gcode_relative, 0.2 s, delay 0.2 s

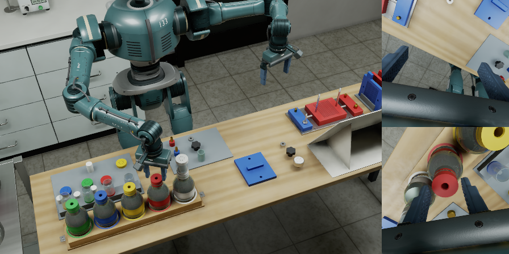R 579 -127 988, 0 0 -100, -56 -83 0, 49. L 371 420 1119, 1 0 -100, 29 -96 1, 110. Base. Camera 1576 -302 2169, -69 22 -69, 33 94 -3

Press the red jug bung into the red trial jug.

T1 G91 G1 X0.0 Y0.0 Z0.0 A0.0 B0.0 C0.0 S23.6
